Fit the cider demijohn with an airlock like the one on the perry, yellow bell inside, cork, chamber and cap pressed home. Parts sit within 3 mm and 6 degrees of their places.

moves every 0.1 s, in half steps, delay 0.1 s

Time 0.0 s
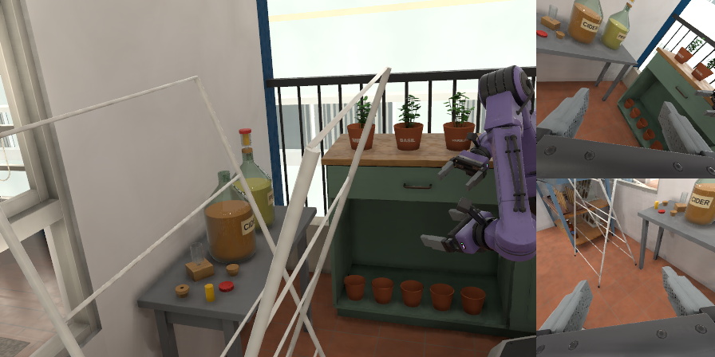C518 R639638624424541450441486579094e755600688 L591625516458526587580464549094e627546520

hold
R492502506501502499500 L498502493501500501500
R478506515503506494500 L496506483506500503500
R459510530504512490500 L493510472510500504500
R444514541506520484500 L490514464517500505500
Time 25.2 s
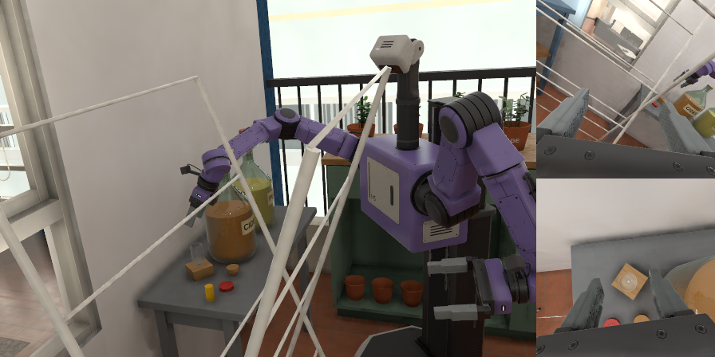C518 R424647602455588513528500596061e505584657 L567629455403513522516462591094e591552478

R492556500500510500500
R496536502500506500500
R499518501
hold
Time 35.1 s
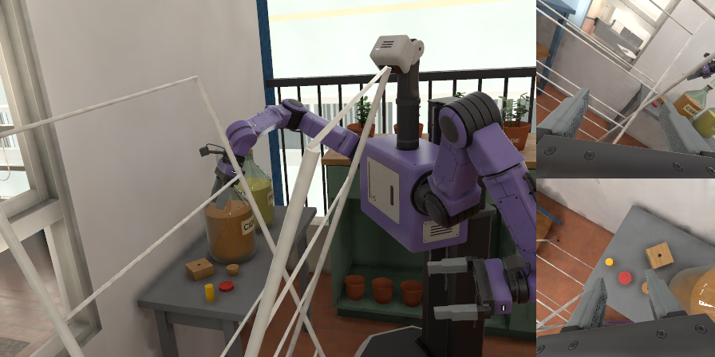C518 R447627580457589483463499593053e511577664 L567629455403513522516462591094e591552478

R463616431499484501496
R464616432499486501500
R466618437499488501497
R466618442499488501500
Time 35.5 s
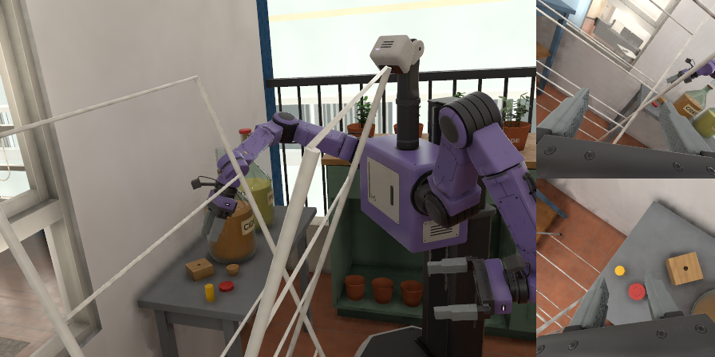C518 R441647568459589480455500589045e503586654 L567629455403513522516462591094e591552478

R472610453499490501500
R481594470499492501500
R491572483
R497550494
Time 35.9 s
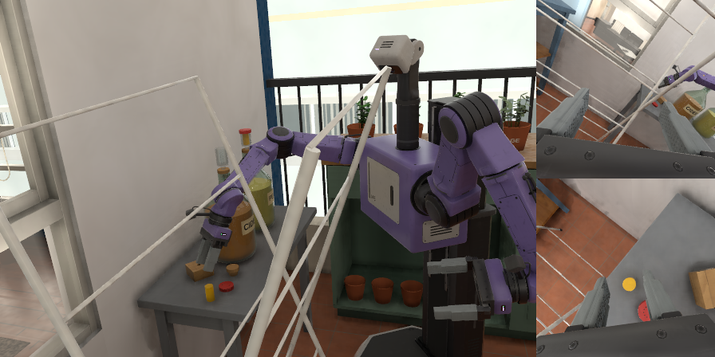C518 R437666560460589477450500587046e499597644 L567629455403513522516461591094e591552478

R499530499
hold
hold
hold
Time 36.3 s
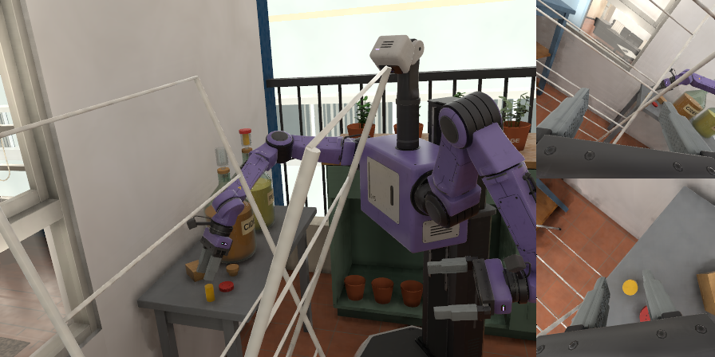C518 R436671559460589477450500586046e498600643 L567629455403513522516462591094e591552478

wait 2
R499514501
R499528504
R499540504
R500542503
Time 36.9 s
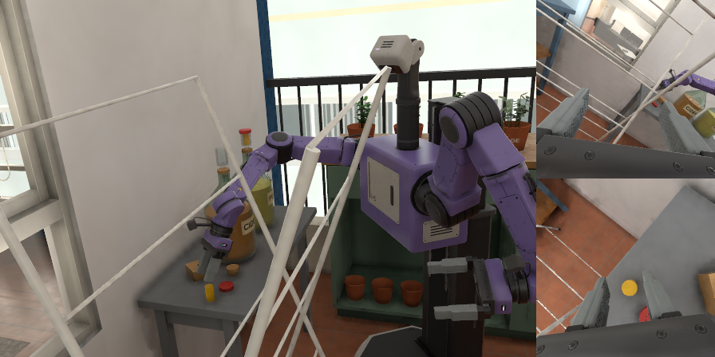C518 R436673560460589477450500586046e498601643 L567629455403513522516462591094e591552478

R500534500500498500500
R500526500
R500514500
hold
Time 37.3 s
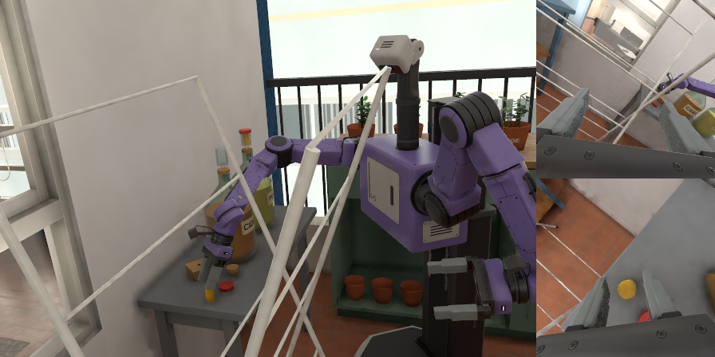C518 R436679560460589477449500586046e498605642 L567629455403513522516462591094e591552478

hold
hold
R500500500500500500460
R500500500500500500460
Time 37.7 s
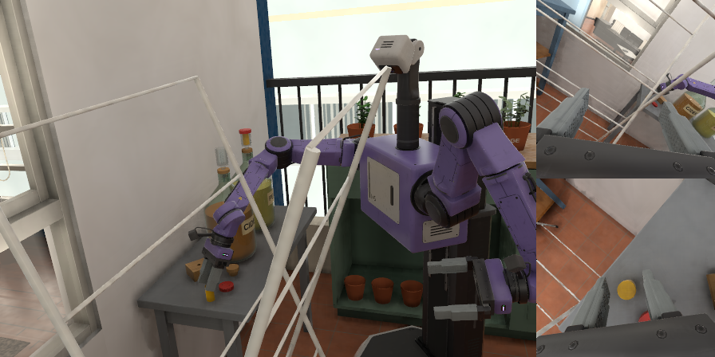C518 R436680560460589476449500586043e498605642 L567629455403513522516462591094e591552478

R500500500500500500471
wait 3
R501492501
R502478504500502500500
R505454512500504500500
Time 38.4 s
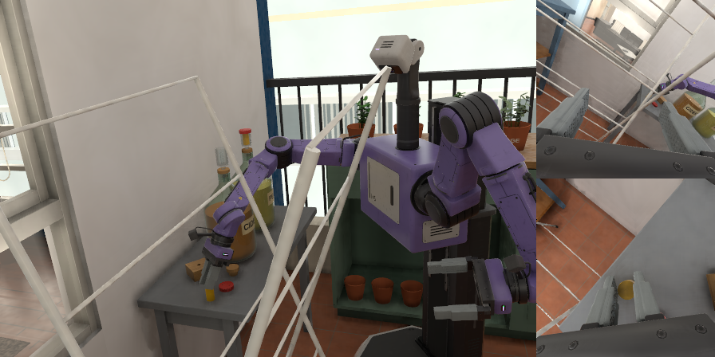C518 R436679560460589476449500586024e498605642 L567629455403513522516462591094e591552478

R507430522500506500500
R510408533500508500500
R513388542500510500500
R517378550500512500500
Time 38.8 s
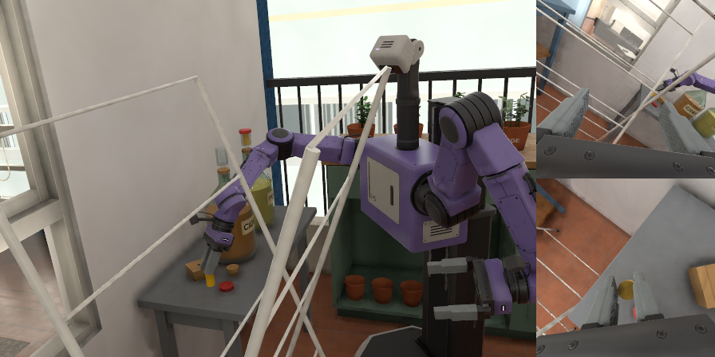C518 R438667564459588478452500588024e499599647 L567629455403513522516462591094e591552478

R517372556501512499500
R517374559501514499500
R517374559501516499500
R517376561501518499500
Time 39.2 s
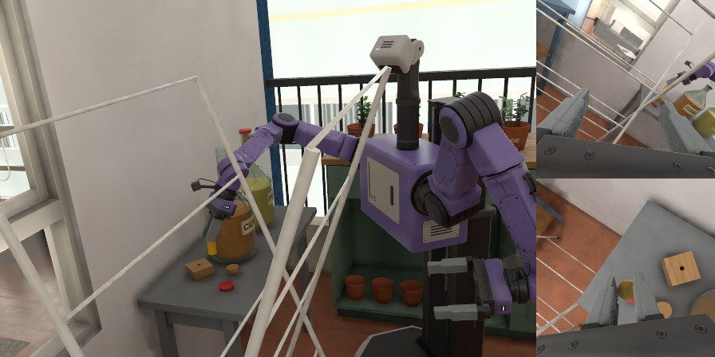C518 R440645574457588481459500591024e504588656 L567629455403513522516462591094e591552478

R516376563501518499500
R516376566501518499500
R516378569501518499500
R515378573500518500500
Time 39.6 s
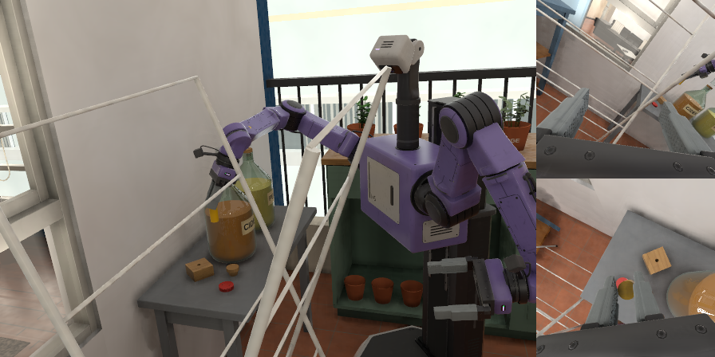C518 R443623584456588486469500595024e510578663 L567629455403513522516462591094e591552478

R515380576500520500500
R512382579500518500500
R513386581501518499500
R511390586501518499500
